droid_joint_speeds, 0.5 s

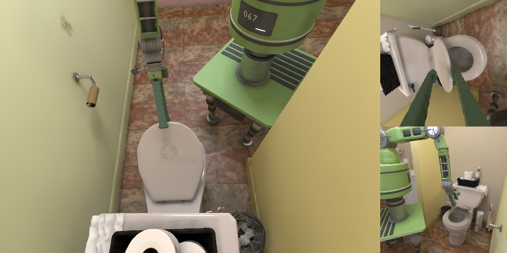R joints 32 79 95 94 38 -76, 631 -122 664, 44 45 -78, -59 -52 -62, 54. Torso joints 64. Camera 870 271 1437, -33 -33 -89, -63 77 -5

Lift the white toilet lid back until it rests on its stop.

[-0.14, -0.15, 0.06, 0.16, 0.34, 0.07, 0.63, 0.000]
